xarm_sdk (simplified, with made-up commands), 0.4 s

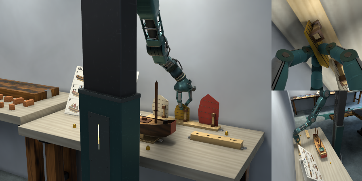R 533 89 832, 0 -1 -100, -66 75 -1, 1, tips 0 -8 152, 10 6 154, -7 4 152. Base. Camera -1044 -941 1377, 73 64 -24, 66 -75 0
arm.set_servo_cartesian([533.2, 89.3, 831.8, -179.3, -0.3, -138.5])
arm.set_gripper_position(8)
arm.move_thumb(0.0, -7.9, 152.5)
arm.move_index(9.7, 5.6, 153.7)
arm.move_middle(-6.8, 3.9, 152.4)
base.move(0.0, 0.0, 0.0)

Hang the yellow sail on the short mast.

arm.set_servo_cartesian([533.1, 89.3, 835.1, -179.3, -0.3, -138.5])
arm.set_gripper_position(6)
arm.move_thumb(0.0, 3.8, 144.9)
arm.move_index(-9.8, -6.1, 140.8)
arm.move_middle(9.1, -5.5, 141.7)
base.move(-0.1, 0.0, 0.0)
